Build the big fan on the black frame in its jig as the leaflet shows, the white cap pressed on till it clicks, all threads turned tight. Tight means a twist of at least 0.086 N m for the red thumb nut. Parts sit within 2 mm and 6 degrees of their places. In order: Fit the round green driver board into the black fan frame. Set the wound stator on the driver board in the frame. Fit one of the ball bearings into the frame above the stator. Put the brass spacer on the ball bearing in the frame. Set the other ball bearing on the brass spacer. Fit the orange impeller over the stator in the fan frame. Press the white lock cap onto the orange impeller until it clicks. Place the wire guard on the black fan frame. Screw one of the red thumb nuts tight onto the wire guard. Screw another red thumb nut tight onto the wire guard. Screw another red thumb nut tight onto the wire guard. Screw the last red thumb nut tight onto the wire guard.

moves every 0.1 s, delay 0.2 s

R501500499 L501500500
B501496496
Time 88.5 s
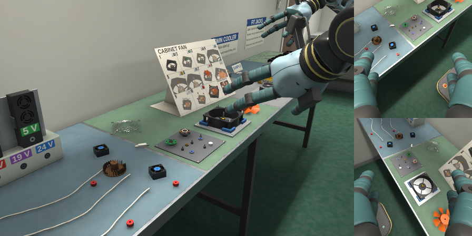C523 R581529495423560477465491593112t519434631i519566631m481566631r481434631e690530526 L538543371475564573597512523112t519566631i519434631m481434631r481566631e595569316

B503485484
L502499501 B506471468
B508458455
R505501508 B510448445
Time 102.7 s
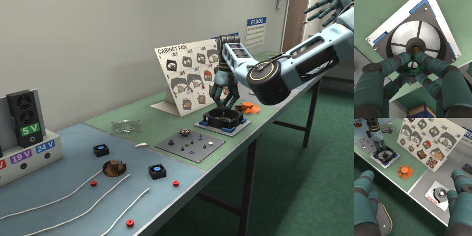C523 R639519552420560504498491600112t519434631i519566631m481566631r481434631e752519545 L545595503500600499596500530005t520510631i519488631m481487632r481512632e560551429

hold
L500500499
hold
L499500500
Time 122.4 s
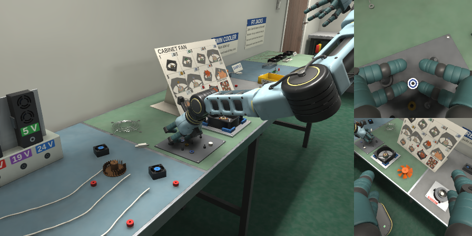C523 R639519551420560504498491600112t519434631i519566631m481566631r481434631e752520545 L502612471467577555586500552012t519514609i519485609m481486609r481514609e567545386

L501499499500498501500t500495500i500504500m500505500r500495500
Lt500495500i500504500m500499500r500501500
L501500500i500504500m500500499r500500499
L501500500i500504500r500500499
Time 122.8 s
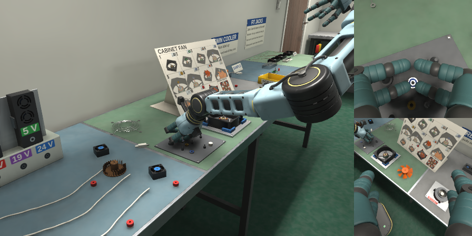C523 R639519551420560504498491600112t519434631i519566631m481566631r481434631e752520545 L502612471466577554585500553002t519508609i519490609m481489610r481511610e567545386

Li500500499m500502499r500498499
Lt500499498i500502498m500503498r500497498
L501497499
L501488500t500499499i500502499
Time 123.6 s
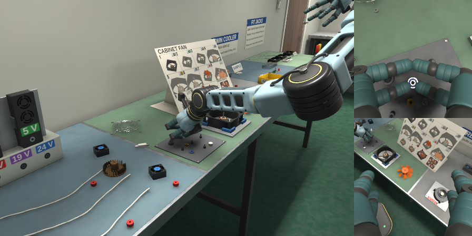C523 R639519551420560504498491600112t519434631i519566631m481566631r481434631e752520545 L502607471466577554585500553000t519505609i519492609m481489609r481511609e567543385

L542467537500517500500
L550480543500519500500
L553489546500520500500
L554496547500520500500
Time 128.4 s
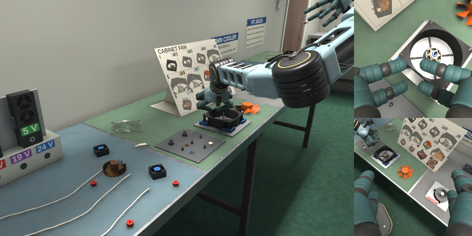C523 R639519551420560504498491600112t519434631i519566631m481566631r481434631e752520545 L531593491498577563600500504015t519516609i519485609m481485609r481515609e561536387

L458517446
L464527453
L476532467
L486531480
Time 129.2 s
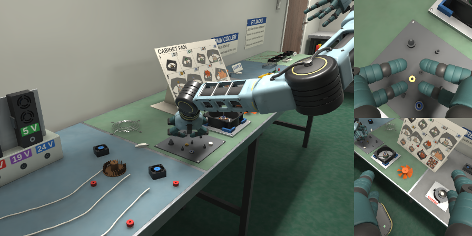C523 R639519551420560504498491600112t519434631i519566631m481566631r481434631e752520545 L508605463499578563600500502015t519516609i519485609m481485609r481515609e566540383

hold
L501505504500500499500
L500510507
L500513507
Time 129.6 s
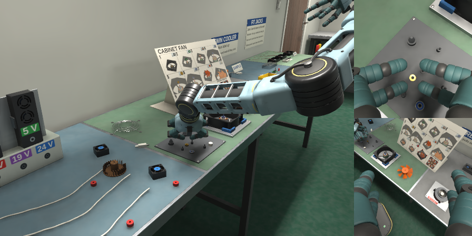C523 R639519551420560504498491600112t519434631i519566631m481566631r481434631e752520545 L508606463498578563600500503015t519516609i519485609m481485609r481515609e566540383

L500513504
L501509501
hold
hold
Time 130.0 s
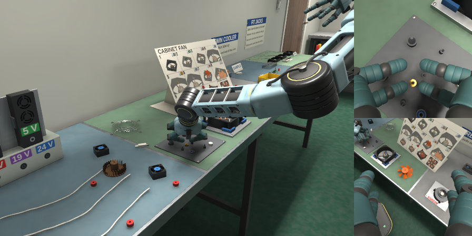C523 R639519551420560504498491600112t519434631i519566631m481566631r481434631e752520545 L508610465499578563600499503015t519516609i519485609m481485609r481515609e566543386

hold
hold
Lt500495500i500505500m500505500r500495500
L501499499500499500500
Lt500495500i500505500m500505500r500495500
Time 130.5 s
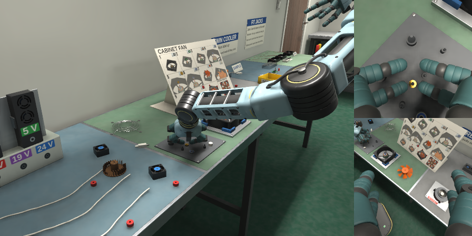C523 R639519551420560504498491600112t519434631i519566631m481566631r481434631e752520545 L508611465499578563600499503014t519516609i519485609m481485609r481515609e566544386

L501499500500498500500t500495500i500505500m500505500r500495500
Lt500495500i500505500m500505500r500495500
L501500500500498501500t500495500i500505500m500505500r500495500
Lt500499499i500502499m500501499r500499499
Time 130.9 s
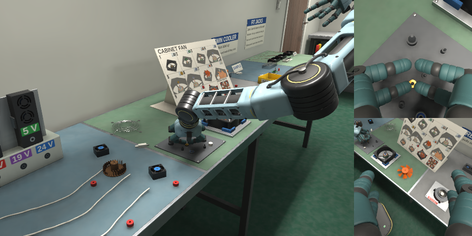C523 R639519551420560504498491600112t519434631i519566631m481566631r481434631e752520545 L508611465498578563600499504001t519509609i519491609m481491609r481509609e566544386

Lt500497498i500505497m500504497r500496497
L501499499500500500500t500498498i500503497m500503498r500497498
Lt500498499i500503498
hold
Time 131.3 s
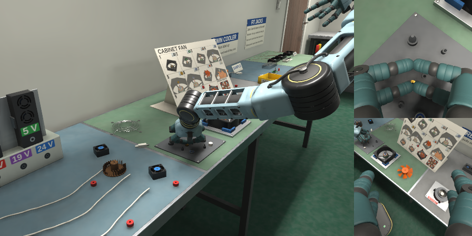C523 R639519551420560504498491600112t519434631i519566631m481566631r481434631e752520545 L508612465497578563600500506000t519506609i519494609m481494608r481506608e566543385

hold
Lt500501499i500500499m500500499r500500499
L501499500500499500500t500506500i500494500m500494500r500506500
L501499500500498500500t500509500i500491500m500491500r500509500
hold
L501500499
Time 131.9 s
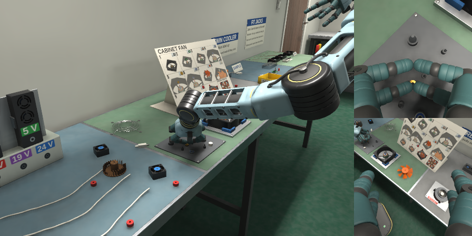C523 R639519551420560504498491600112t519434631i519566631m481566631r481434631e752520545 L508611465497578563600500506002t519510608i519491609m481491609r481509609e566543385

L501502499500501500500
hold
L501502500
L501501500500501500500
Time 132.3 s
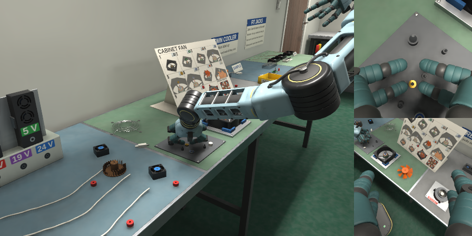C523 R639519551420560504498491600112t519434631i519566631m481566631r481434631e752520545 L508612465496578562600499507014t519516609i519485609m481485609r481515609e566543385

hold
hold
hold
L501499499t500495500i500505500m500505500r500495500
L501499499500499500500
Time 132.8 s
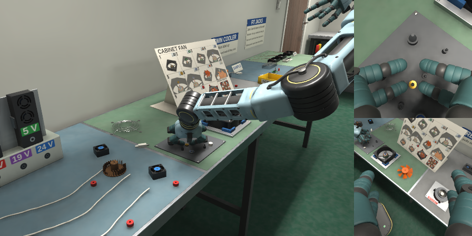C523 R639519551420560504498491600112t519434631i519566631m481566631r481434631e752520545 L508612465497578562600499506015t519516609i519485609m481485609r481515609e566544386

Lt500495500i500505500
L501498499500498500500t500495500i500505500m500505500r500495500
Lt500495500i500505500m500505500r500495500
L500499500500498501500t500495500i500505500m500505500r500495500
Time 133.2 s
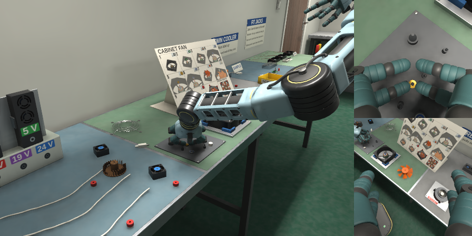C523 R639519551420560504498491600112t519434631i519566631m481566631r481434631e752520545 L508612465497578562600499506004t519510609i519490609m481489609r481511609e566544386

Lt500501500i500501499m500501499r500499499
L501500499t500500499i500502498m500503497r500497497
Li500501498m500502497r500498497
Lt500498498i500503497m500505496r500495496
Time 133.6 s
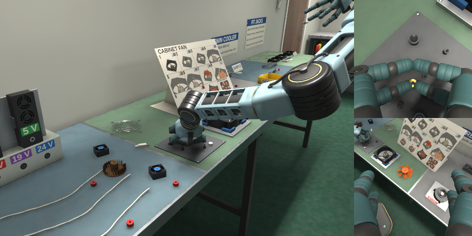C523 R639519551420560504498491600112t519434631i519566631m481566631r481434631e752520545 L508612465495578562600500508000t519507609i519493609m481491610r481509610e566543385

Lt500496497i500506495m500508494r500492494
Lt500498498i500503497m500506496r500494496
L501499500t500501500i500499500m500502498r500498498
L501491500
L501480500
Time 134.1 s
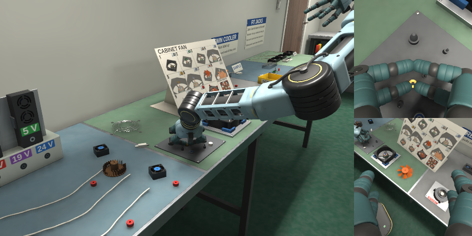C523 R639519551420560504498491600112t519434631i519566631m481566631r481434631e752520545 L508612465495578562600500508000t519506607i519494607m481491609r481509609e566543385

L506466506i500501499
L513456515t500497499i500504498m500506497r500494497
L525457529t500496498i500506496m500508495r500492495
L535464541r500493495
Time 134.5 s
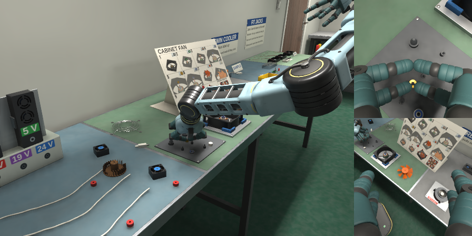C523 R639519551420560504498491600112t519434631i519566631m481566631r481434631e752520545 L508607466495578562600500509000t519508608i519493608m481491609r481509609e566540383

L543476550t500501500i500500501m500503498r500498498
L546486554t500501501m500502499e486493516
L547494554i500499500m500502498e491515522
L547498555
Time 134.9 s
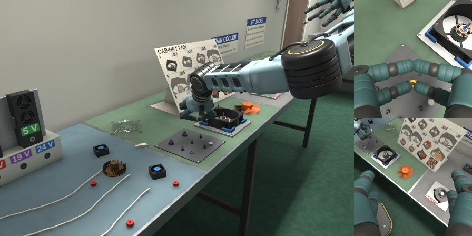C523 R639519551420560504498491600112t519434631i519566631m481566631r481434631e752520545 L518594478494579562600500509000t519507608i519494607m481491609r481509609e562530382

L546502554i500501499
L543505552t500497498i500504497m500506496r500495496
L536510543t500496497i500506496m500508495r500492495
L526514531r500493495
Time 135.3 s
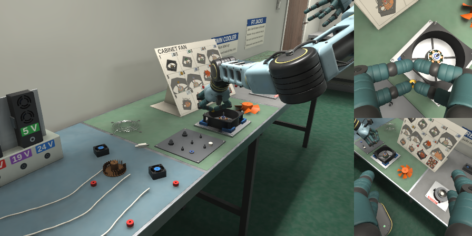C523 R639519551420560504498491600112t519434631i519566631m481566631r481434631e752520545 L534593497495579562600500509000t519508608i519493608m481491609r481509609e560538390

L516513517t500501500i500499500m500503498r500498499
hold
L503502501m500502498
Li500501500
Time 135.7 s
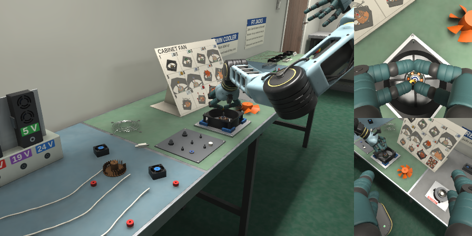C523 R639519552420560504498491600112t519434631i519566631m481566631r481434631e752520545 L544598509495578562600500509000t519507608i519494607m481491609r481509609e562550400

Lt500497498i500504498m500505496r500494496
Lt500496497i500506496m500508494r500492494
L500500499
L500503499t500499500i500501500m500504498r500496498
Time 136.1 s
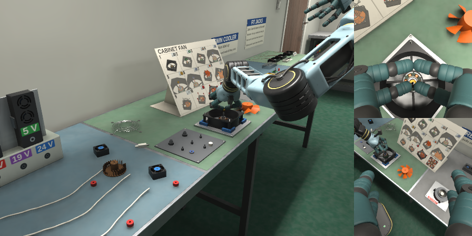C523 R639519551420560504498491600112t519434631i519566631m481566631r481434631e752520545 L545598510495578562600500508000t519507607i519494607m481491609r481509609e562550400

L500507499t500501501i500499501m500502499r500498499
L501511499
L501513499i500499500
L500513499i500500499
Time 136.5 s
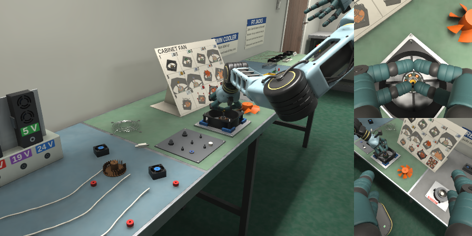C523 R639519551420560504498491600112t519434631i519566631m481566631r481434631e752520545 L544600510495578562600500508000t519507608i519494608m481491609r481509609e563551400

L500510499t500498499i500503498m500505497r500495497
L500506499t500496497i500506496m500508494r500492494
L501503499
Lt500499500i500501500m500503498r500497498
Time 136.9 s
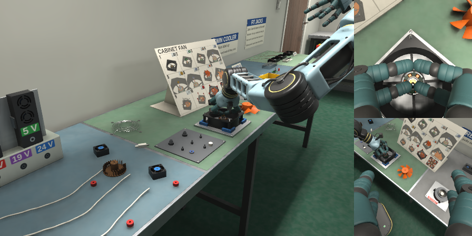C523 R639519551420560504498491600112t519434631i519566631m481566631r481434631e752520545 L544604510495578562600500508000t519507608i519494607m481491609r481509609e564552401

Lt500501501i500499501m500502499r500498499
hold
Li500499500
Lt500499499i500501499m500503498r500497498
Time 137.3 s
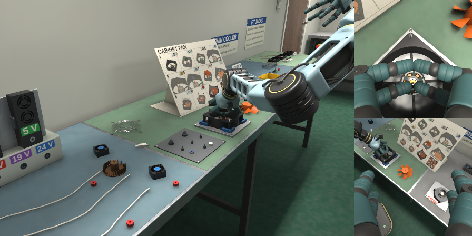C523 R639519551420560504498491600112t519434631i519566631m481566631r481434631e752520545 L545605509495578562600500508000t519507608i519494608m481491609r481509609e564552401

Lt500498499i500503498m500505497r500495497
Lt500500499i500501499m500502498r500498498
Lt500504500i500496500m500498499r500502499
Lt500507501i500492502m500495500r500505500
Lt500506501m500494500r500506500
Li500495501m500496501r500504501
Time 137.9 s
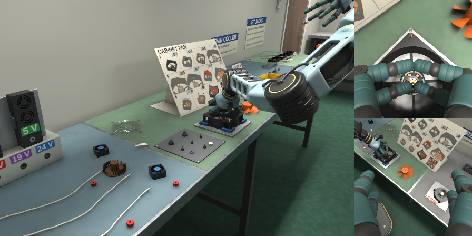C523 R639519551420560504498491600112t519434631i519566631m481566631r481434631e752520545 L545605509495578562600500508000t519508608i519494608m481491609r481509609e564552401

Lm500498500
hold
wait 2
L500488498t500503500i500497500m500498500r500503500
L498476495500499499500
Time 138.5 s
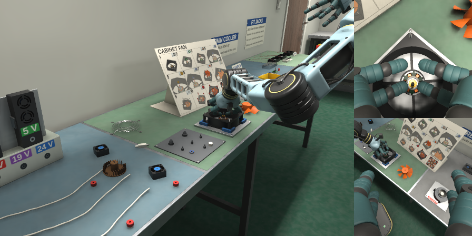C523 R639519551420560504498491600112t519434631i519566631m481566631r481434631e752520545 L545605510495578562600500508012t519514609i519486609m481485609r481514609e564552401

L490469482500494499500m500498500
L481470466499487500500e495471471
L473477451499479500500e498463461
L469485443499473500500e501458459
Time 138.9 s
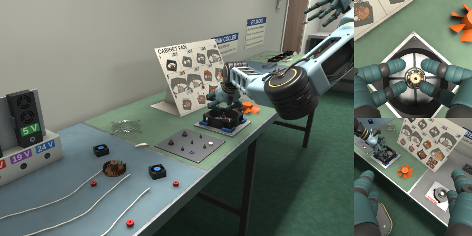C523 R639519552420560504498491600112t519434631i519566631m481566631r481434631e752520545 L542597506493578562599499513018t519517609i519483609m481484609r481517609e562549399

L468493440500471500500e507462460
L468497441500470500500e517481465
L467499440500469500500
L465500438499468501500
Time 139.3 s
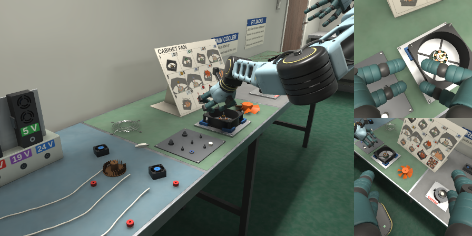C523 R639519551420560504498491600112t519434631i519566631m481566631r481434631e752520545 L531592487475579557591499542018t519517609i519483609m481483609r481517609e562535385

L464504436498467501500
L465509437498468501500
L468519442499470500500
L473528450499475500500
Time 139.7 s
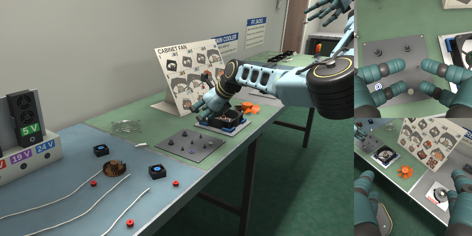C523 R639519551420560504498491600112t519434631i519566631m481566631r481434631e752520545 L519593467456579543570499572018t519517609i519483609m481483609r481517609e573538374

L481533465499482500500
L490532479499490501500
L496522490
hold
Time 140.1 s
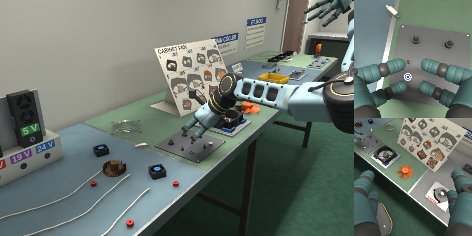C523 R639519551420560504498491600112t519434631i519566631m481566631r481434631e752520545 L509602451447579530548499588018t519517609i519483609m481483609r481517609e581544372

hold
hold
hold
L497505501
L494511502
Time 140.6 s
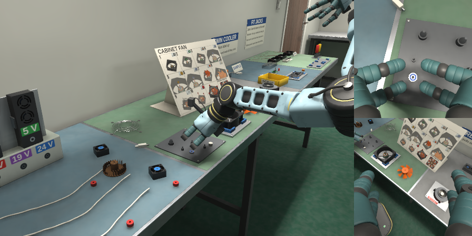C523 R639519551420560504498491600112t519434631i519566631m481566631r481434631e752520545 L509606449446579528546500589018t519517609i519483609m481483609r481517609e582546373

L495516502
L498516501
L501511500
L501505500
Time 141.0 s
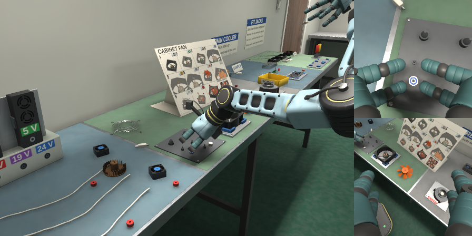C523 R639519551420560504498491600112t519434631i519566631m481566631r481434631e752520545 L507609450446579528546500589018t519517609i519483609m481483609r481517609e581547374

hold
hold
hold
L501499500500499500500t500495500i500505500m500505500r500495500
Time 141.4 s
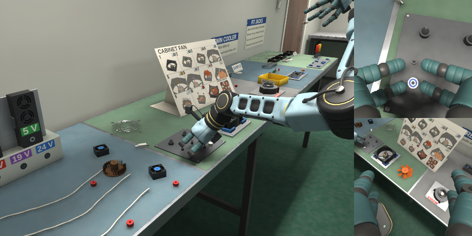C523 R639519551420560504498491600112t519434631i519566631m481566631r481434631e752520545 L507612450446579528546500589018t519517609i519483609m481483609r481517609e581549375

hold
L501500500500498500500t500495500i500505500m500505500r500495500
Lt500495500i500505500m500505500r500495500
L500500499500498500500t500495500i500505500m500505500r500495500
Lt500495500i500505500m500505500r500495500
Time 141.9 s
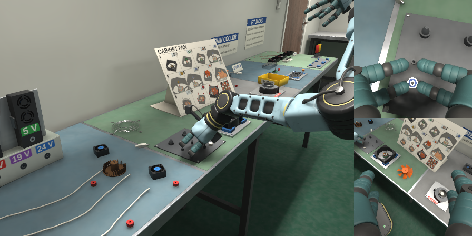C523 R639519551420560504498491600112t519434631i519566631m481566631r481434631e752520545 L507612450445579527544500590008t519512609i519488609m481488609r481512609e581549376

Lt500495500i500505500m500500499r500500499
Lt500500499i500501499m500502498r500498498
Lt500500499i500502498m500504497r500495497
Li500501498r500496498
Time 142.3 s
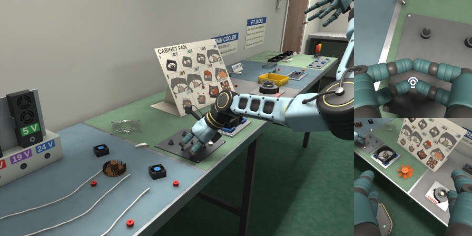C523 R640519551420560504498491600112t519434631i519566631m481566631r481434631e752520545 L507612450445579526543500590000t519506609i519493609m481489610r481511610e581550376

Lt500498498i500504497m500507496r500493496
L501498500t500496497i500506496m500509494r500491494
L501489500t500497498i500504497m500508495r500492495
L502476501t500500501i500499500m500504498r500496498
L506462508500503501500i500499500
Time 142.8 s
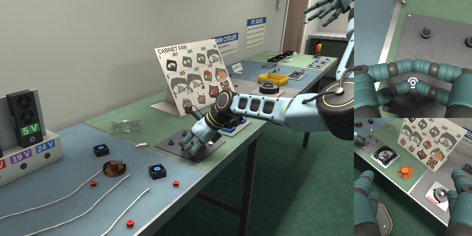C523 R639519551420560504498491600112t519434631i519566631m481566631r481434631e752520545 L507612450445579526543500590000t519506607i519494608m481489610r481511610e581550376

L512455518500507500500t500501500
L521458533500512500500
L528467546500516500500t500499499i500502499m500505497r500495497
L533479555500518500500t500497498i500505497m500508495r500492494
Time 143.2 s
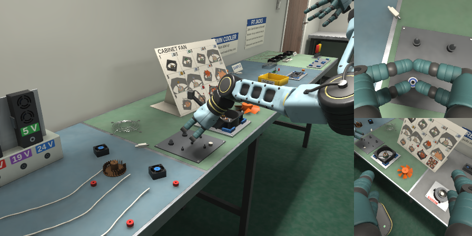C523 R639519551420560504498491600112t519434631i519566631m481566631r481434631e752520545 L509600454446579529547500588000t519507608i519493608m481489610r481511610e580546374

L535488559500518500500t500496497i500506495m500509493r500490493
L536494559500518499500t500498499i500504498m500507495r500492495
L537497559501518499500t500501500i500499500m500504497r500496497
L537500559501518499500t500501501m500504498
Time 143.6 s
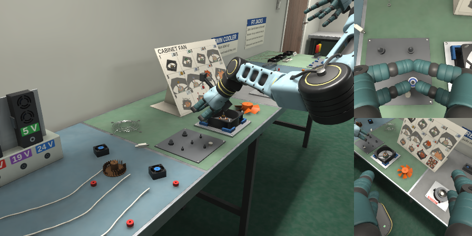C523 R639519551420560504498491600112t519434631i519566631m481566631r481434631e752520545 L521593473453579539564501577000t519506607i519494607m481490610r481511610e572542378

L537502559501518500500i500499500
L535505558501517500500
L533508553500515500500t500498499i500503498m500506496r500494496
L526513542500510500500t500496497i500506496m500509493r500491493
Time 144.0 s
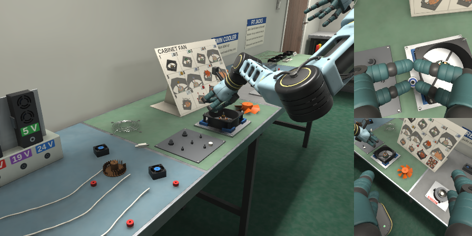C523 R639519551420560504498491600112t519434631i519566631m481566631r481434631e752520545 L533593494462579548578500562000t519507608i519493608m481489610r481511610e565546390

L519516528501506499500i500506496
L511512515t500499500i500501500m500505497r500495497
Lt500501501i500499501m500504498r500496498
Lm500504497
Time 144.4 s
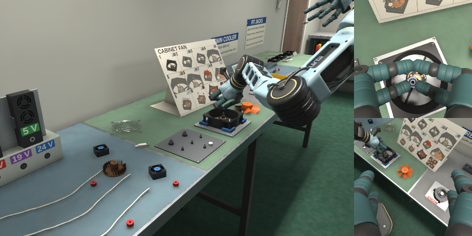C523 R639519552420560504498491600112t519434631i519566631m481566631r481434631e752520545 L542598508468580551585500553000t519506607i519494607m481489610r481511610e566555402

hold
Lt500499499i500502499m500505496r500495497
Lt500497497i500505496m500508494r500492494
L500500499t500496497i500506496m500509493r500490493
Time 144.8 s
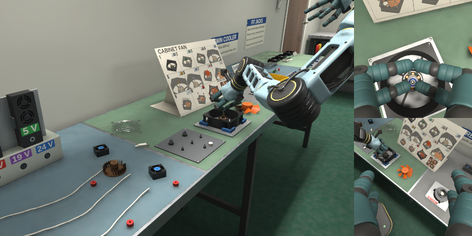C523 R639519551420560504498491600112t519434631i519566631m481566631r481434631e752520545 L542598509468579552585499552000t519507608i519493608m481489610r481511610e566557404

Lt500498499i500503498m500507495r500493495
L500500499500500501500t500500501i500499501m500504498r500496498
L501501498r500496497
L501504499
L501508499
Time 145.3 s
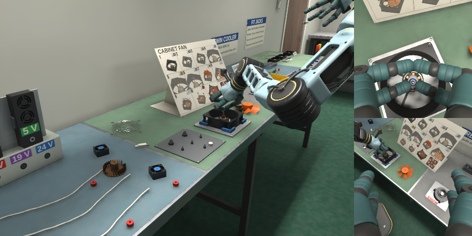C523 R639519551420560504498491600112t519434631i519566631m481566631r481434631e752520545 L542598509468579552585500552000t519507608i519493608m481489610r481511610e567557403

L500511499m500504497
L500511499t500498499i500503498m500506496r500494496
L500509499t500496497i500506496m500509494r500491495
Lr500491495
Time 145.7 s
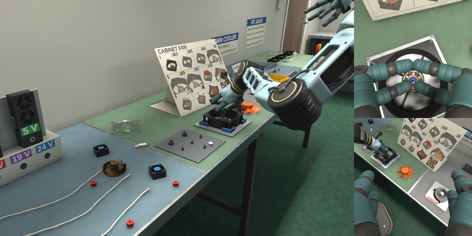C523 R640519551420560504498491600112t519434631i519566631m481566631r481434631e752520545 L542601508468579552585500552000t519507609i519493608m481490610r481510609e567557403

Lt500500499i500501500m500503499r500496498
Lt500500501
Lt500501500i500499500
Li500500499
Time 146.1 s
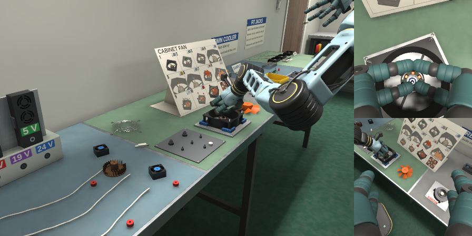C523 R640519551420560504498491600112t519434631i519566631m481566631r481434631e752520545 L543603508468579552585500552000t519507608i519494608m481493607r481510610e568558403

Li500499500m500499501r500498498
Lt500504500i500496500m500495501r500502498
Lt500507501i500493501m500492502r500505500
L500499499t500507501i500493501r500505500
